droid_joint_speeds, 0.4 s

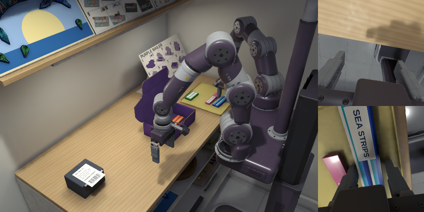R joints 36 31 28 104 0 16 59, 343 -393 17, 0 0 -100, -100 9 0, 52. L joints 31 2 14 130 0 33 -30, 287 323 176, 0 0 -100, 1 -100 0, 94. Torso joints 721. Base. Camera -198 1006 962, 49 -67 -56, -82 -57 -3

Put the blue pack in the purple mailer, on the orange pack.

[0.00, 0.00, 0.00, 0.00, 0.00, 0.01, 0.00, 0.99, 0.00, 0.00, 0.00, 0.00, 0.00, 0.00, 0.00, 0.00, 0.000, 0.000, 0.000, 0.000]
